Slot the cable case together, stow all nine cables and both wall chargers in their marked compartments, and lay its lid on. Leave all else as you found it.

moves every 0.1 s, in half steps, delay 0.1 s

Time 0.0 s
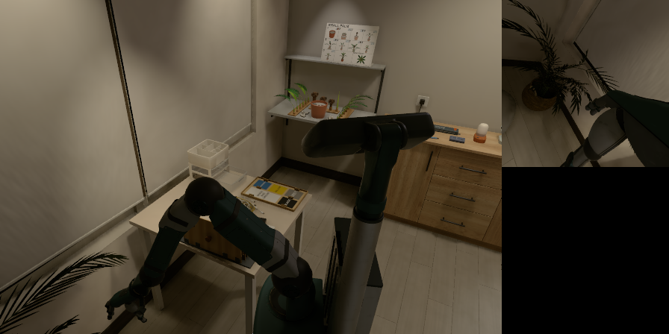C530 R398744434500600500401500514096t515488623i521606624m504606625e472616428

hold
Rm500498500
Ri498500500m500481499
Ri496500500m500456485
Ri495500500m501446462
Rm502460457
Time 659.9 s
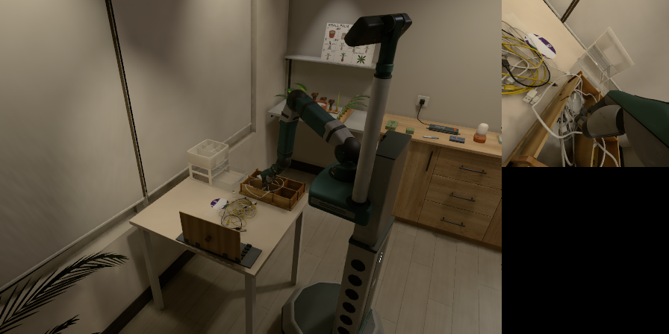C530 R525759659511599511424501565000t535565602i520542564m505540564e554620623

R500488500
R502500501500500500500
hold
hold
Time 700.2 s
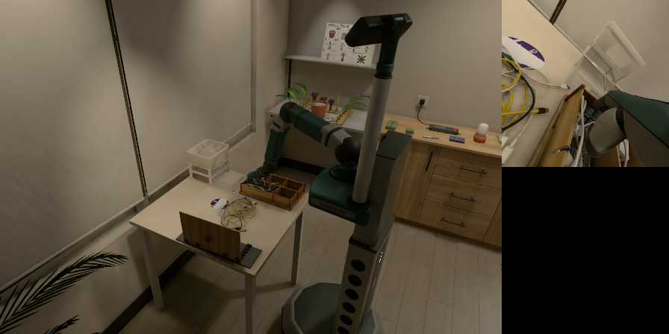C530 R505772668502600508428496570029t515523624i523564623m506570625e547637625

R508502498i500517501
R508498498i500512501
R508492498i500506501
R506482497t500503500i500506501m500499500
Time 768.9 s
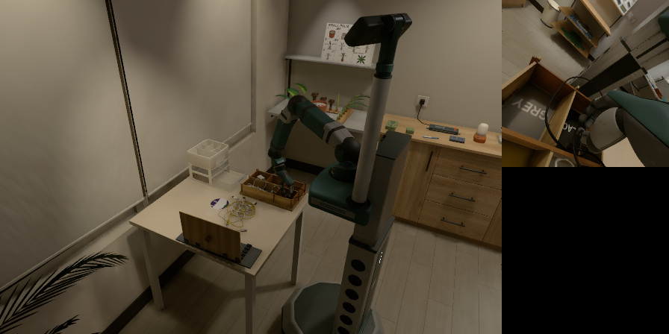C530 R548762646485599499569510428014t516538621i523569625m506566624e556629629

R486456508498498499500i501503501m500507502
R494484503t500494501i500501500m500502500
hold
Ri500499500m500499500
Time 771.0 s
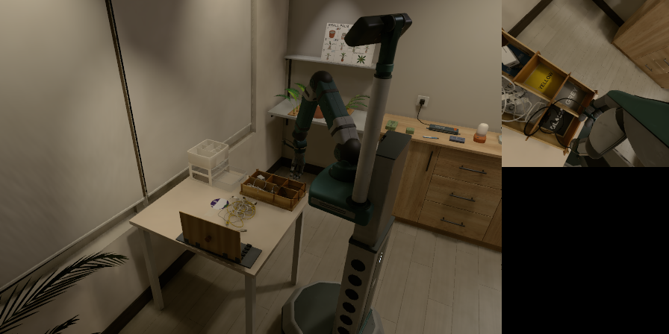C530 R561739650470576442545565561033t515523624i524570626m506571625e580601624

R519500504522402510500
R520500502522400506500
R519500499521406503500
R510500499514440499500
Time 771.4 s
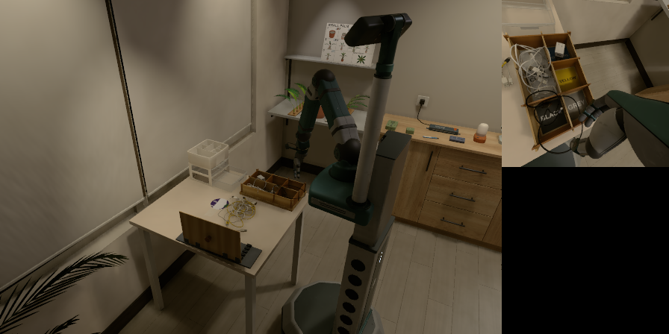C530 R566739650502583444495556582033t515523624i524570626m506571625e581599622

hold
R500500500500496500500
hold
hold
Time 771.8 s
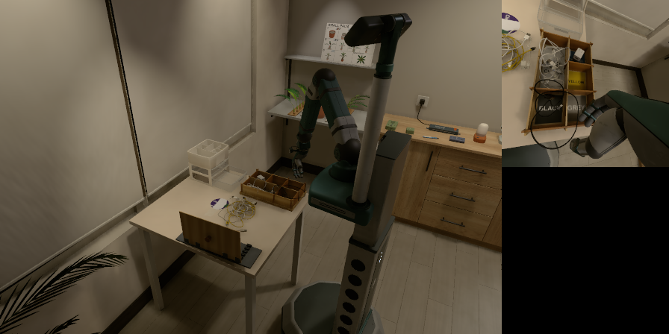C530 R568739651516586451473551581033t515523624i524570626m506571625e581598622

R506502494493540500500t500505500i500496500m500495500
R513506486486580501500t500505499i499497499m500497499
R516510481482598499500t500504500i500496500m500497500
R517510480481600496500t500505499i499497499m500497499
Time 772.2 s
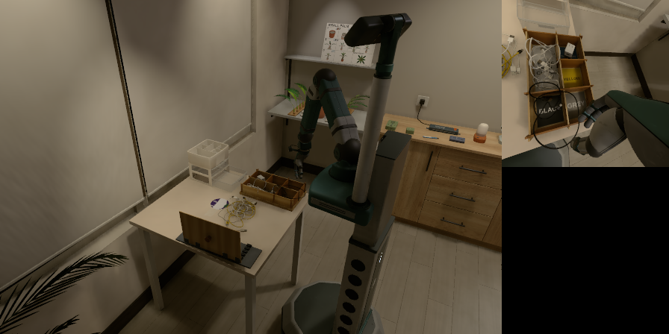C530 R568740649502583445495555583027t515526624i524568625m506567625e583599622

R515508479481600493500t500501500i500499500m500499500
R514508476483600490500t500505499i500498500m500497499
R512508475482598487500t500498501i500502501m500501501
R511508474484598484500i500501501m500501501
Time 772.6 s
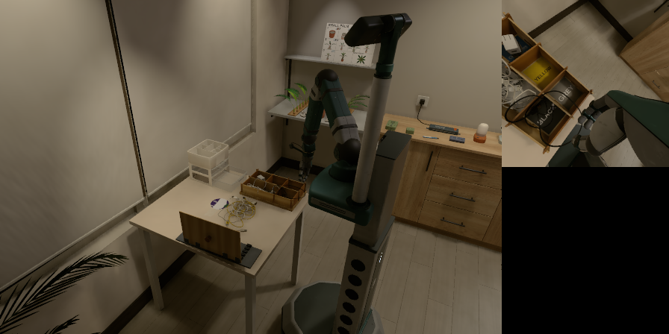C530 R570741645465577446550564558021t515530624i524565625m506565625e585600624

R507508472484598479500i500501500
R506508469485596475500t500499500
R505506468487594471500
R504506470487594467500
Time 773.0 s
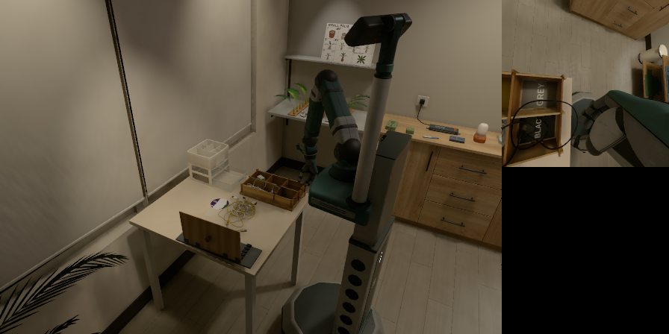C530 R572743639445580474583556496024t515528625i524566625m506566626e584601625

R501506470488594461500
R501510470490592457500
R498518471493588452500
R496530475495580453500
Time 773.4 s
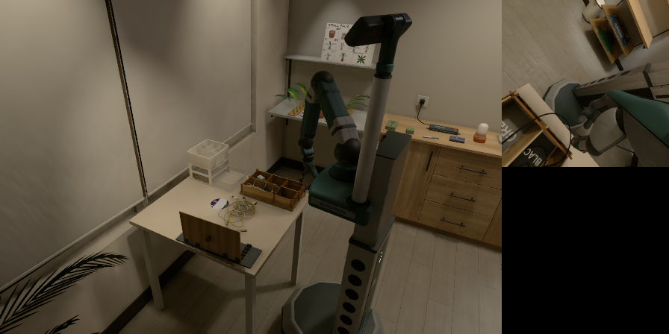C530 R573745635458591497576534445024t515527624i524566625m506566626e579602625

R495546485499552467500
R496556495500522484500
R499540502
R501516503500500500500
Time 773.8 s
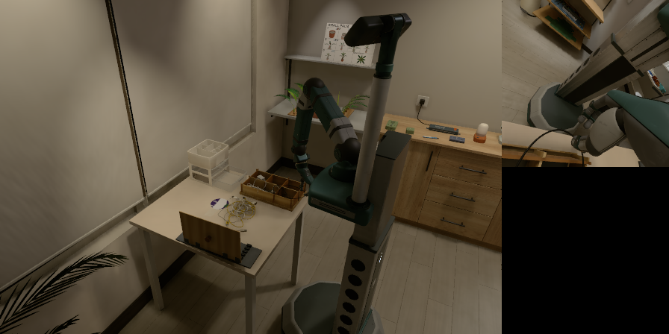C530 R573755632482598508555517418024t515527624i524566625m506566626e572613630

R500500500500500500500
hold
R500500500
R500502500
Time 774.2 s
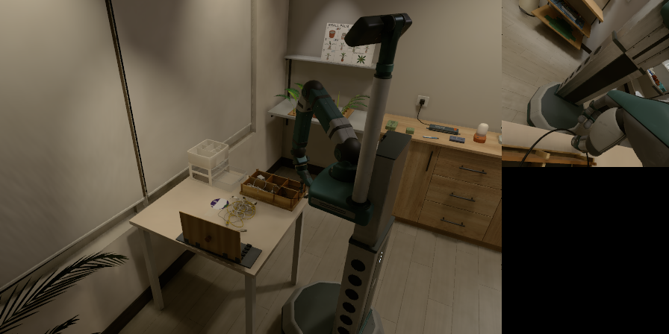C530 R573756632482598508555516418024t515527624i524566625m506566626e572614630

R497514501
R494528503500498500500
R494532503
R495526501500498500500
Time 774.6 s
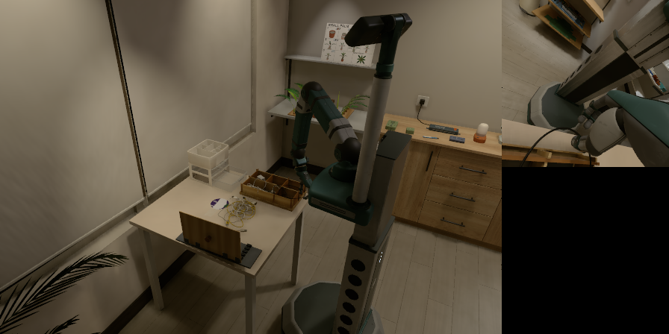C530 R572760632482598507556516419024t515527624i524566625m506566626e570618632

R497516501
hold
hold
hold
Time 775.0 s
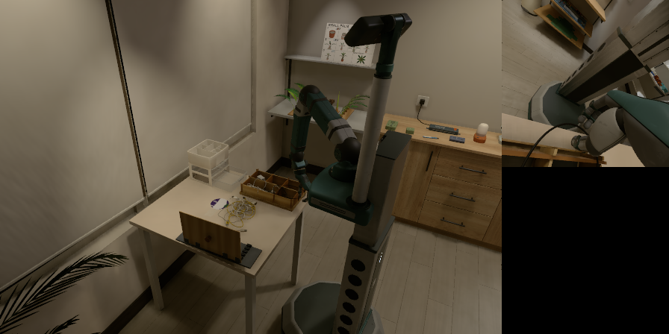C530 R571763632482598507556516419024t515527624i524566625m506566626e569620632

Rt500505500i500495500m500494500
hold
Rt500505500i500495500m500494500
Rt500505500i500495500m500494500
Rt500505500i500495500m500494500
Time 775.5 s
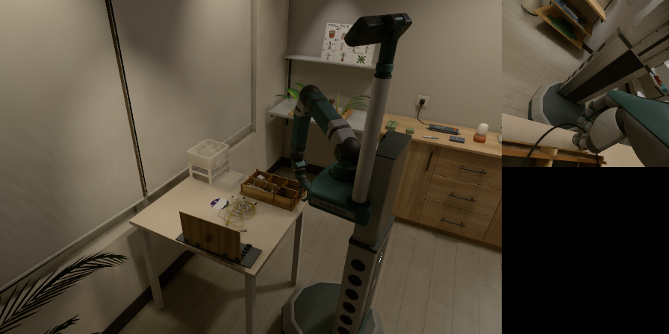C530 R571763632482598507556516419013t515533625i524561625m506560626e569620632

Rt500505500i500495500m500494500
Rt500505500i500495500m500494500
Rt500505500i500495500
Rt499505500i500495500
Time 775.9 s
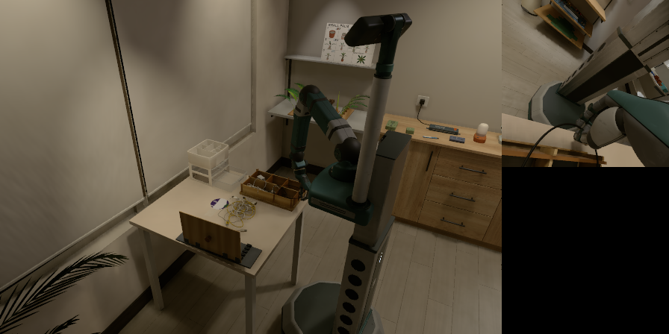C530 R571763632482598507556516419001t516538625i524555626m506553626e569620632

Rt499506500i500494499m500495499
Rt500506499i500494498
Rt500506499i500496499m500498499
Rt501509496i498496498m499496497
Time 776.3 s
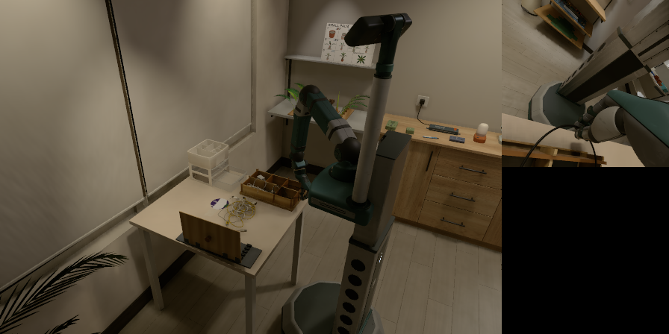C530 R571763632482598507556516419000t515541625i525550625m507549626e569620632

Rt501516493i497493497m499492495
R500496500t502520491i496490496m499490494
R500492500
R500486500m499492496
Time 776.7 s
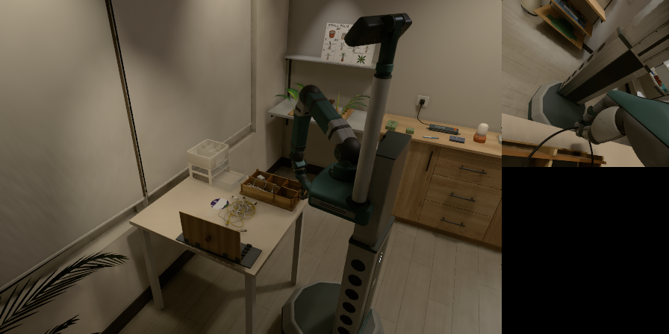C530 R571762632482598507556516419000t515545624i524549625m507548625e570619632

R500482500
R500484500
hold
hold
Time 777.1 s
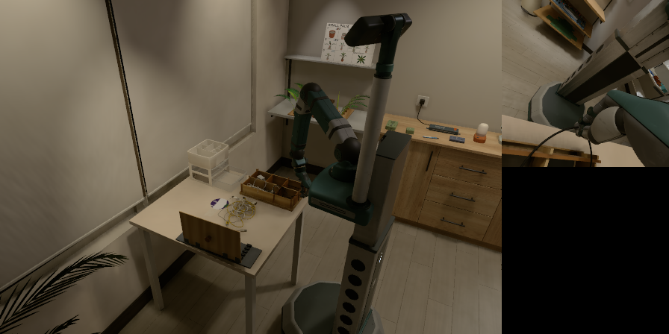C530 R571759632482598507556516419000t516544624i524550625m507548625e570616631

hold
R496492507506468522500
R492486514511434541500
R489482515512414546500
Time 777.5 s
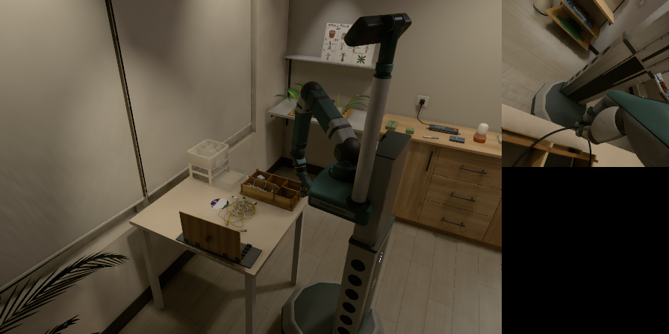C530 R570758633472596506565524428000t516544624i524550625m507548625e571615630

R488486516513410542500
R487490518508408537500
R487494518505406531500
R485498517500404528500
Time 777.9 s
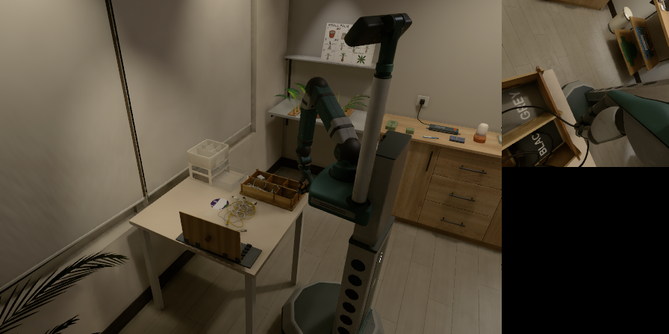C530 R567755636447582481585552488000t516544624i524550626m507548625e576609629

R485500517498402524500
R485502514494402522500
R485502514495404520500
R485502514493402519500
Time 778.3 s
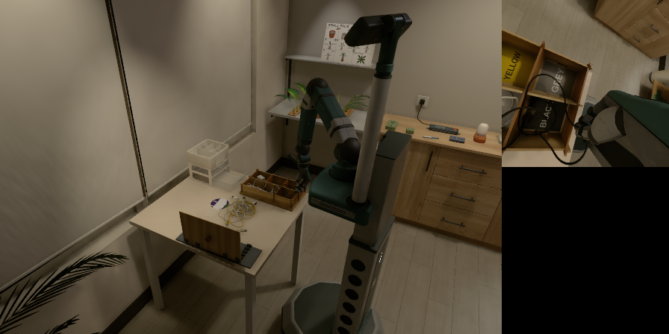C530 R564755638457574448569564535000t516544624i524550626m507548625e577611630

R483502513492402518500
R482504511492402518500
R482502511492404518500
R484502507492402518500
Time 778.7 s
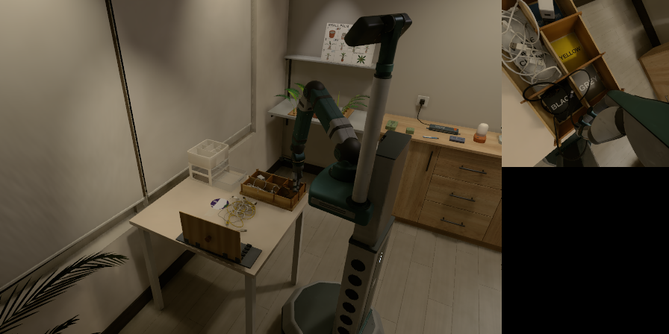C530 R562755639493567426523573564000t516544624i524550626m507548625e574614631

R484502507492402518500
R484504504492402518500
R485502503490402517500
R485500503490402517500
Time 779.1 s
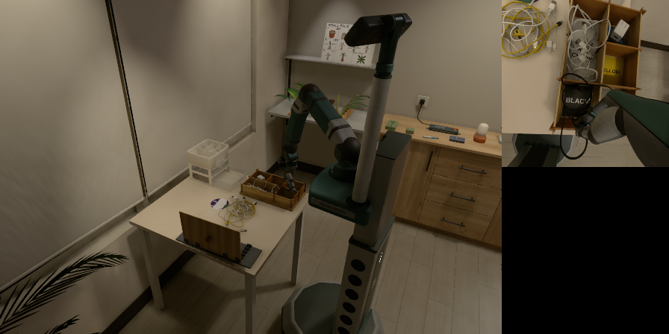C530 R559756640536564432469577556000t516544624i524550626m507548625e569618631

R486500501489404519500
R488502497487404518500
R489502498487404518500
R489500498487402518500
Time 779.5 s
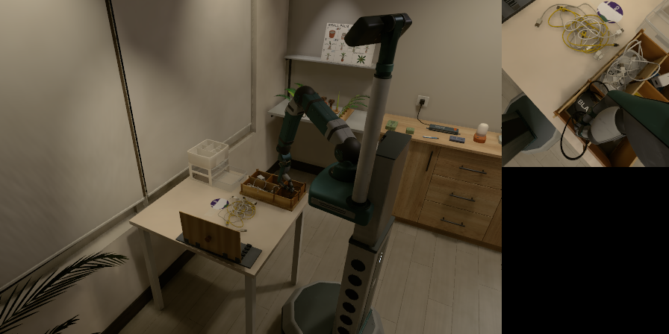C530 R557756641567567468432573508000t516544624i524550626m507547625e562620628

R490500497487402518500
R492500498487404518500
R494500499484404519500
R496500500484404519500
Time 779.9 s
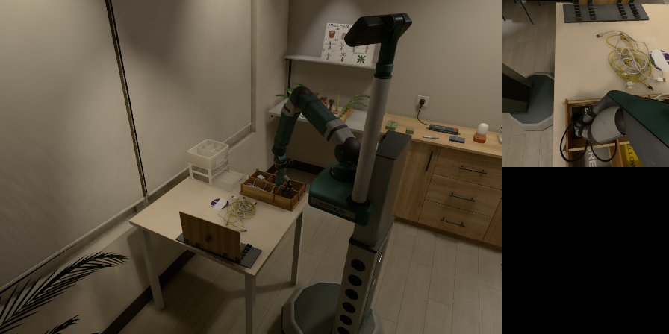C530 R555756643566575509436562454000t516544624i524550626m507547625e558619625

R496500500484404519500
R496498500484404519500
R496500502483404520500
R498502503482404519500
